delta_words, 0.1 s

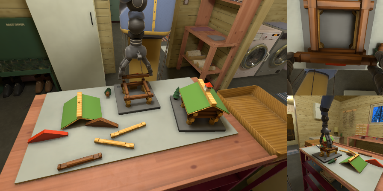R -24 456 716, 0 100 2, -98 0 -22, 152, tips 0 -91 177, 15 91 178, -15 82 179. Base. Camera 617, 3 65 76, 100 -5 0

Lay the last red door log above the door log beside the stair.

R left 4 down 11 away 7 ccw 1 close 12t500510504i500485505m500499500 B500500500
